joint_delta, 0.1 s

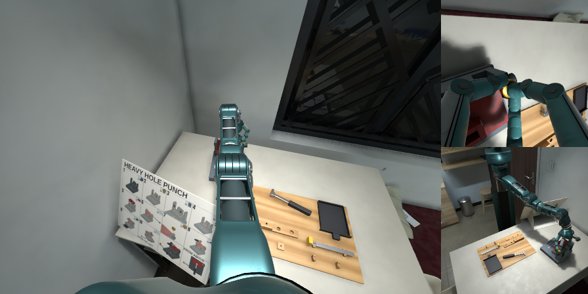R joints -34 65 33 -2 -62 128, 682 304 154, 41 -38 -83, -30 -91 28, 11, tips 0 -19 152, -2 -1 142, -18 10 152. Torso joints 645. Base. Head 34 46. Camera 98 46 742, 58 39 -71, 56 -83 0

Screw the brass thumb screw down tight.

R502500501505499492489t500505498i499500500m506497498
